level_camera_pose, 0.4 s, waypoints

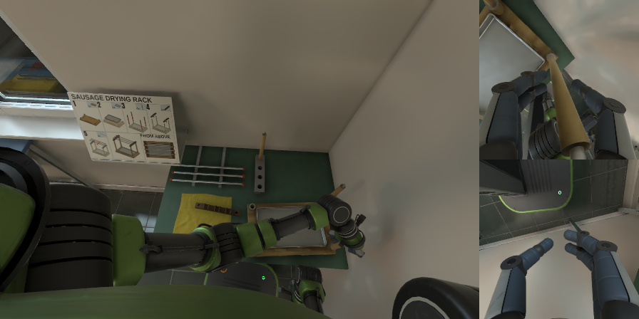R 229 1075 -40, 1 100 7, 20 -7 98, 16, tips 0 -18 145, 12 16 146, -12 16 146. L 375 807 119, 25 97 -6, 62 -21 -75, 37, tips 0 28 145, 12 -26 146, -12 -26 146. Base. Camera 1825, 0 86 51, 100 0 0
R557769240501600507520493598016t500500500i500500500m500500500 L594702280525597494562479425037t500500500i500500500m500500500 B500500500

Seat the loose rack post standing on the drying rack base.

L594703280525597494562479425024t500493500i500508500m500508500
